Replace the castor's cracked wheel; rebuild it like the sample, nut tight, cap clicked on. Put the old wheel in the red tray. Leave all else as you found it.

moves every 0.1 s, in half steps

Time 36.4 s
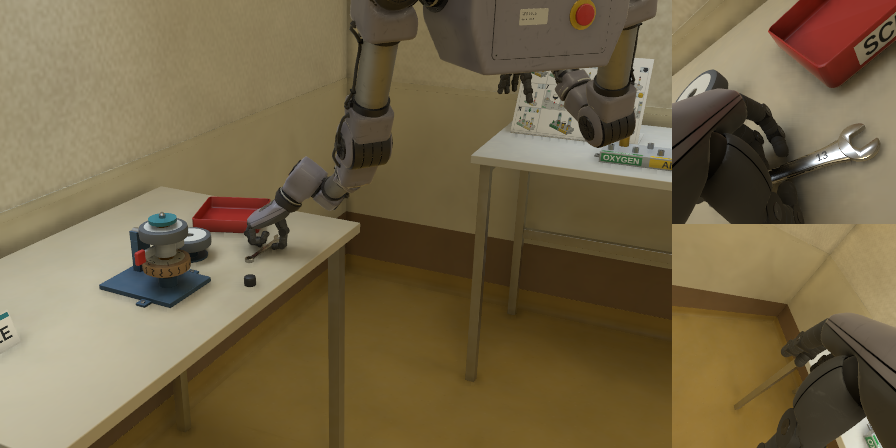C522 R611603727500600500466500594096t515488623i526605624m505606625r484606622l460602603e638598639 L458685671500600500598500480012t515473608i523434609m505456574r489460566l473462559e513599601

Lt500499500i500501500
Lt500496500i499505500
hold
Li499505500
Lt500498500i499505500
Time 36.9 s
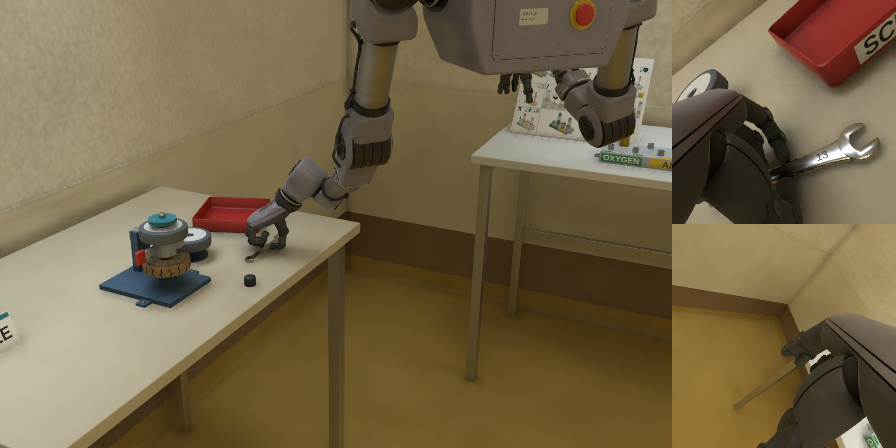C522 R611603727500600500466500594096t515488623i526605624m505606625r484606622l460602603e638598639 L458685671500600500598500480006t515469608i522440609m505456574r489460566l473462559e513599601

hold
Lt500498500i500504500
Lt500497500i500504500
Lt500501500i500501500
Lt501499499i500502499m500500498r500500498l500500499
L501504499t501497499i500502498m500500497r500500497l500500497
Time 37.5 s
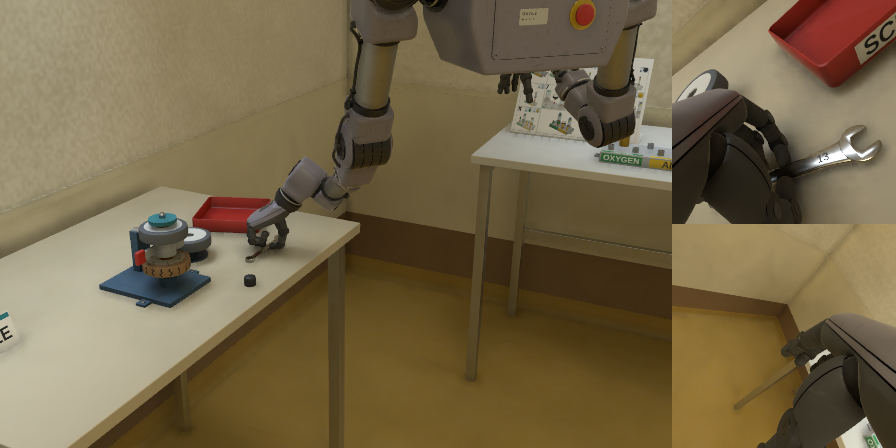C522 R611603727500600500466500594096t515488623i526605624m505606625r484606622l460602603e638598639 L458685671500600500598500480003t516468608i522444609m505456573r489460565l473462559e512599601

Lt501495498i500504498m500500497r500500497
Lt500496499m500500497r500500497
Lm500500497r500500497l500500498
Lm500500497r500500497l500500498
L500500500m500500497r500500497l500500498
